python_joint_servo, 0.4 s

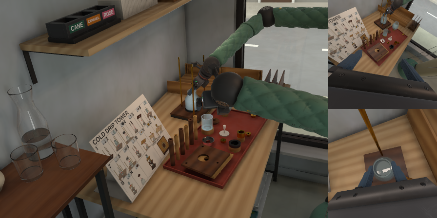R joints 87 37 -104 93 -130 69 -91, 937 -201 140, 54 -20 -82, -34 -94 0, 49. L joints 92 77 -83 95 134 -72 -63, 760 486 431, 17 -75 -64, -97 -22 0, 110. Torso joints 761. Camera 710 1385 927, 21 -85 -49, -98 -20 -9
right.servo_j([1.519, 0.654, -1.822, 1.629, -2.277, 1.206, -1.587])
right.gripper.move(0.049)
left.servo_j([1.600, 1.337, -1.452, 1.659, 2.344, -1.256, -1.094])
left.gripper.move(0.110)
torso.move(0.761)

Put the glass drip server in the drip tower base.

right.servo_j([1.509, 0.648, -1.828, 1.623, -2.295, 1.203, -1.578])
right.gripper.move(0.041)
